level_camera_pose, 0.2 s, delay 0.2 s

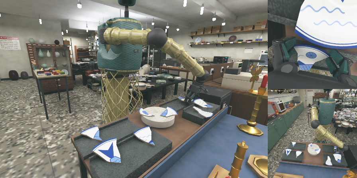R 483 377 988, -19 97 15, -77 -5 -63, 101. Base. Camera 1213, 1 28 96, 100 -2 0
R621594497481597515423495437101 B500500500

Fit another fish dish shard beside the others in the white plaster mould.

R614583490482597516421495439086
